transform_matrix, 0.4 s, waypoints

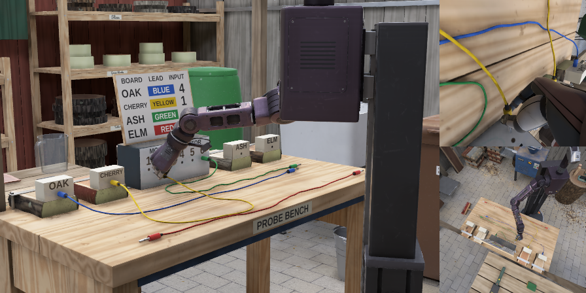R 518 -425 58, 38 -66 -65, 45 74 -50, 2, tips 15 29 105, 13 51 106, 6 38 52, -9 36 47, -19 35 42. Base. Camera -19 1269 478, 21 -96 -19, -98 -21 0
matrix: -0.811 0.448 0.376 0.518 0.100 0.740 -0.665 -0.425 -0.576 -0.502 -0.645 0.058; gripper: 0.002; thumb: 0.015 0.029 0.105; index: 0.013 0.051 0.106; middle: 0.006 0.038 0.052; ring: -0.009 0.036 0.047; little: -0.019 0.035 0.042
base: 0.000 0.000 0.000

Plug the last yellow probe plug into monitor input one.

matrix: -0.808 0.445 0.387 0.522 0.094 0.745 -0.660 -0.433 -0.582 -0.496 -0.644 0.064; gripper: 0.000; thumb: 0.014 0.041 0.101; index: 0.015 0.038 0.102; ring: -0.009 0.036 0.046; little: -0.018 0.035 0.042
